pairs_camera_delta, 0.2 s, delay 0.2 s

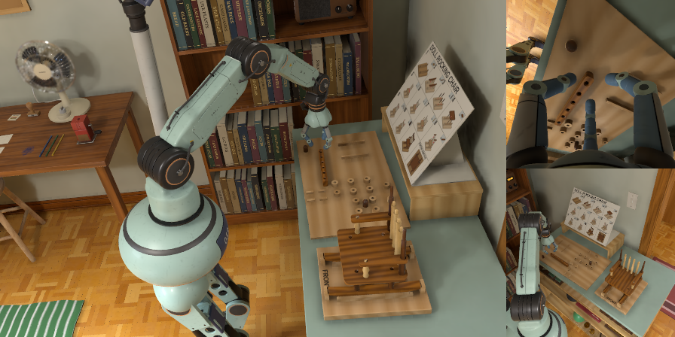R 248 -99 1808, 15 76 63, 99 -13 -8, 50, tips 0 -33 147, 28 17 146, -29 16 146. Base. Camera 1165, -15 -76 -63

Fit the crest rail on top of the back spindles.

position x=+2 y=+37 z=-55 rotation rx=+0.6 ry=+1.1 rz=+1.1 grip=-1 index index_x=+0 index_y=+0 index_z=+0 middle middle_x=+0 middle_y=+0 middle_z=+0 | base forward=+0 left=+0 turn_left=+0.0
